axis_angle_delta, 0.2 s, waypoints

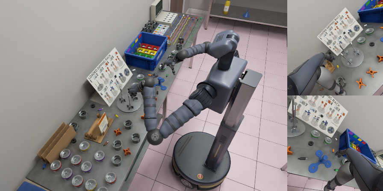R 481 -110 169, 0 0 -100, 100 0 0, 96, tips 15 -12 123, 23 106 124, 6 106 125, -10 40 66, -21 39 60. L 463 307 257, 0 0 -100, -100 0 0, 96, tips 15 12 123, 23 -106 124, 6 -106 125, -10 -40 66, -21 -39 60. Base. Camera -169 1026 1305, 42 -52 -74, -80 -60 -4

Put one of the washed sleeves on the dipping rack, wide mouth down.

right position: 0.8 -1.1 -0.5; rotation: -0.37 0.83 -0.42 0.1; thumb: 0.0 0.2 0.1; index: 0.0 -0.3 0.1; middle: 0.0 -0.2 0.0; ring: 0.0 0.0 0.0; little: 0.0 0.0 0.0
left position: 0.0 0.0 -0.1; thumb: 0.0 0.0 0.0; index: 0.0 0.0 0.0; middle: 0.0 0.0 0.0; ring: 0.0 0.0 0.0; little: 0.0 0.0 0.0
base: 0.0 0.0 0.0
